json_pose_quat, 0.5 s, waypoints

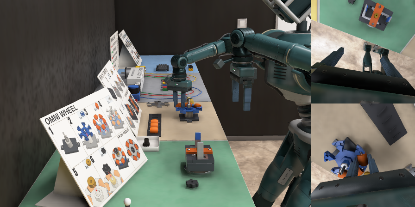R 424 -417 909, 0 0 -100, 79 -61 0, 26. L 339 259 1088, 0 0 -100, 0 -100 0, 110. Base. Camera 778 1640 1454, -11 -96 -25, -99 12 -2
{"right": {"position": [0.424, -0.417, 0.909], "rotation": [0.001, 0.897, 0.442, -0.002], "gripper": 0.026}, "left": {"position": [0.339, 0.259, 1.088], "rotation": [0.000, 1.000, 0.001, 0.000], "gripper": 0.110}, "base": [0.000, 0.000, 0.000]}

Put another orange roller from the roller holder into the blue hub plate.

{"right": {"position": [0.424, -0.418, 0.906], "rotation": [0.001, 0.897, 0.441, -0.001], "gripper": 0.037}}
